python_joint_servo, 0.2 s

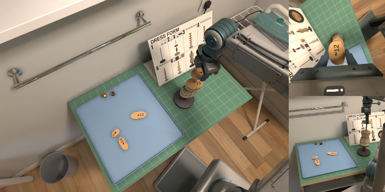R joints 72 31 62 83 -33 84 -61, 489 -286 316, -5 -8 -100, -79 62 -1, 51. Torso joints 507. Camera 432 135 893, 26 -29 -92, -74 -68 1
arm.servo_j([1.262, 0.546, 1.089, 1.453, -0.570, 1.468, -1.063])
arm.gripper.move(0.051)
torso.move(0.507)

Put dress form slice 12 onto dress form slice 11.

arm.servo_j([1.266, 0.546, 1.086, 1.471, -0.571, 1.452, -1.060])
arm.gripper.move(0.041)
